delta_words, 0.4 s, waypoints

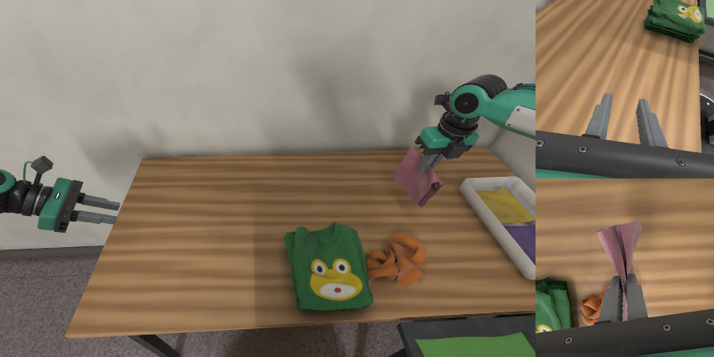R 412 458 483, -1 100 8, 99 0 13, 6. L -368 491 361, 80 57 18, 23 -1 -97, 30. Base. Head -3 46. Camera 1431, 0 72 69, 100 0 0

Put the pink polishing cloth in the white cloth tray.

R right 151 down 33 away 19 tipaway 2 ccw 1 close 6 L right 0 B500500500 E500500
